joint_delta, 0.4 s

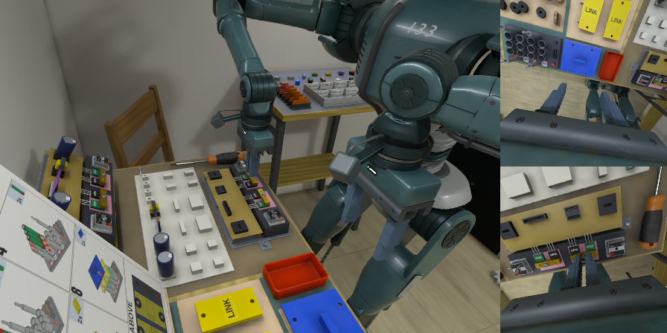R joints 97 30 -118 120 -97 66 -90, 345 -98 71, 0 0 -100, 0 -100 0, 8. L joints 96 73 -87 132 -82 96 -121, 329 274 216, 0 0 -100, 0 -100 0, 62. Torso joints 423. Base. Camera 609 520 534, -32 -76 -56, -94 35 6

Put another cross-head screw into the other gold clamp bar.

R495499497498494497501499 L503499503499505504500500 T497 B500500500
